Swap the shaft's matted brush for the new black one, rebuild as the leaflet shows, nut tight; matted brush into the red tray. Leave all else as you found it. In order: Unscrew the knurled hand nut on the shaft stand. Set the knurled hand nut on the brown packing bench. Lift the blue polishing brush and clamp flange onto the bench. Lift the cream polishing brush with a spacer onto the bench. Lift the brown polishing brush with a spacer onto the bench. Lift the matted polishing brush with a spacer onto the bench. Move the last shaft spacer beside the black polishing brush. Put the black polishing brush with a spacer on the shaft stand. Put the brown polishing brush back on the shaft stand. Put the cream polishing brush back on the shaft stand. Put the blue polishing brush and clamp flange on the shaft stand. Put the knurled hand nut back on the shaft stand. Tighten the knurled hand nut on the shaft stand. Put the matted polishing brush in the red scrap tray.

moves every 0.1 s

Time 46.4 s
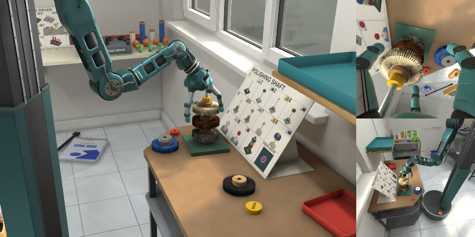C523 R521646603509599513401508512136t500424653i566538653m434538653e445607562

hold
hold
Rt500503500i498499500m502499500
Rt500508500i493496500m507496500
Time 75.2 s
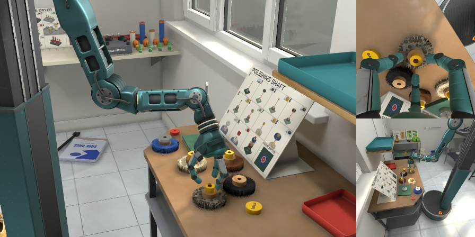C523 R525668519500600500445500583053t500463652i528516652m470517652e450607544

hold
R500503500
R501507501500499501500
R501510501
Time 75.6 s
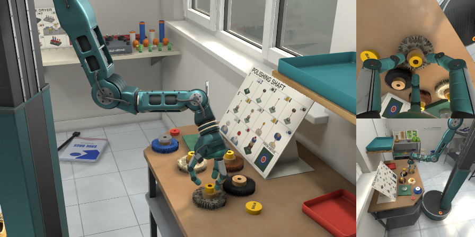C523 R525670519500600500444500583052t500466653i530517653m470517653e450607544

R501512501500500500500
R500511501
R500509500
R500506500
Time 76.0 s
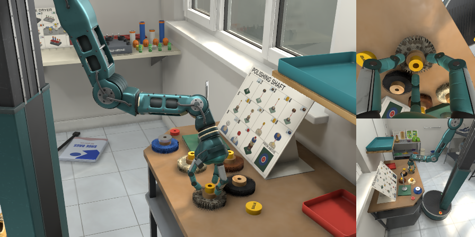C523 R525674520500600500444500583052t500466653i530517653m470517653e451607544

hold
hold
Rt500501500i499499500m501499500
Rt500507500i494497500m506496500
